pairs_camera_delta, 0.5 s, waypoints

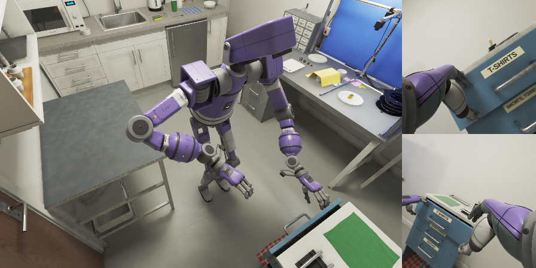R 181 235 874, 46 75 47, 58 14 -80, 68, tips 15 5 125, 21 88 126, 4 88 125, -13 89 121. L 563 343 998, 27 96 6, -27 2 96, 67, tips 15 -6 124, 21 -88 126, 4 -88 126, -13 -90 122. Base. Camera 973, 0 -66 -75

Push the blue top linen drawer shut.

R: position x=+0 y=+0 z=+0 rotation rx=+0.0 ry=+0.0 rz=+0.1 thumb thumb_x=+0 thumb_y=+0 thumb_z=+0 index index_x=+0 index_y=+1 index_z=+0 middle middle_x=+0 middle_y=+0 middle_z=+0 | L: position x=+13 y=+18 z=-15 rotation rx=-1.0 ry=-0.8 rz=-2.3 grip=+1 thumb thumb_x=+0 thumb_y=+1 thumb_z=+0 index index_x=+0 index_y=+1 index_z=+0 middle middle_x=+1 middle_y=-1 middle_z=+0 ring ring_x=-1 ring_y=-3 ring_z=+1 | base forward=+0 left=+0 turn_left=+0.0
